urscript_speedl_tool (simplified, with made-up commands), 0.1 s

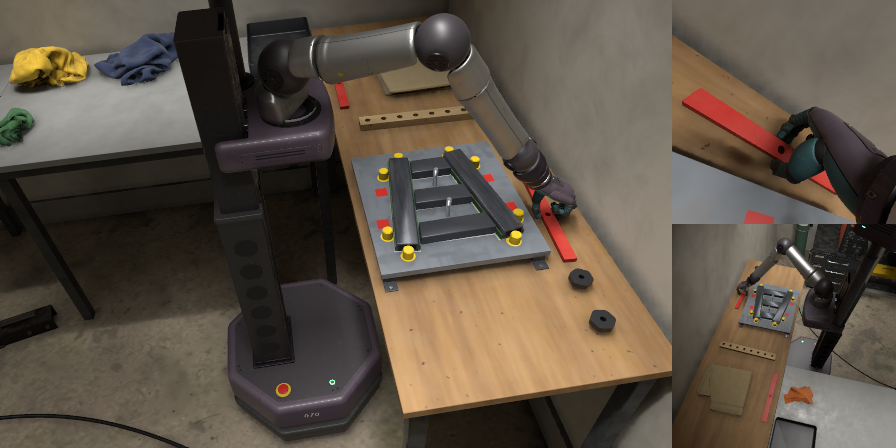R 476 949 985, 0 100 0, 100 0 8, 34, tips 15 22 124, 24 72 126, 6 72 125, -10 41 66, -22 39 60. Base. Camera 1804, -4 70 72, 100 6 0

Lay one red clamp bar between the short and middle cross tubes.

speedl(in_tool([0.000, 0.000, 0.000, 0.00, 0.00, 0.00]), a=5)
rq_move(224)
set_thumb([0.000, 0.039, 0.001])
set_index([0.002, 0.015, -0.007])
set_middle([0.000, -0.037, 0.001])
set_ring([0.000, 0.000, 0.000])
set_little([0.000, 0.000, 0.000])
set_base([0.000, 0.000, 0.00])
